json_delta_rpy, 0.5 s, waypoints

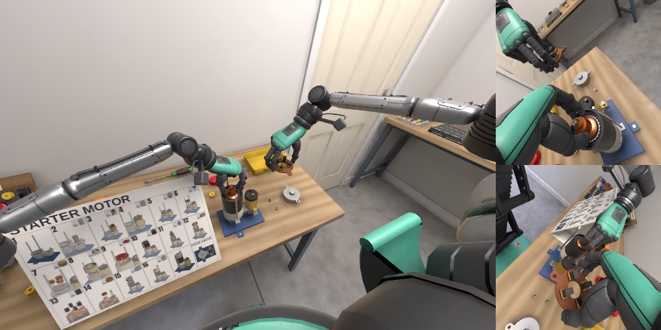R 424 -308 232, 0 -1 -100, 0 100 -1, 67, tips 15 6 124, 24 88 125, 6 87 125, -10 43 56, -22 42 51. L 421 -124 186, 0 -1 -100, -1 100 -1, 25, tips 14 -26 124, 23 -65 126, 6 -66 125, -10 -43 56, -22 -42 51. Base. Camera 84 -33 599, 69 -30 -67, -39 -92 1

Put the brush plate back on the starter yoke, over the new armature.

{"right": {"position": {"x": -0.3, "y": 0.2, "z": 0.7}, "grip": 0.54, "thumb": {"thumb_x": -0.2, "thumb_y": 9.9, "thumb_z": 0.0}, "index": {"index_x": -0.8, "index_y": -5.1, "index_z": 0.1}, "middle": {"middle_x": 0.1, "middle_y": -4.1, "middle_z": -0.3}, "ring": {"ring_x": -0.2, "ring_y": 0.3, "ring_z": -0.1}, "little": {"little_x": 0.4, "little_y": 0.0, "little_z": -0.1}}, "left": {"position": {"x": -0.6, "y": 0.1, "z": 40.4}, "grip": 0.44, "thumb": {"thumb_x": 0.9, "thumb_y": 8.4, "thumb_z": 0.0}, "index": {"index_x": 0.2, "index_y": -10.0, "index_z": 0.0}, "middle": {"middle_x": 0.0, "middle_y": -9.1, "middle_z": 0.0}, "ring": {"ring_x": 0.1, "ring_y": 2.7, "ring_z": 5.5}, "little": {"little_x": 0.8, "little_y": 2.0, "little_z": 5.0}}, "base": {"forward": -0.1, "left": -0.1, "turn_left": 0.0}}
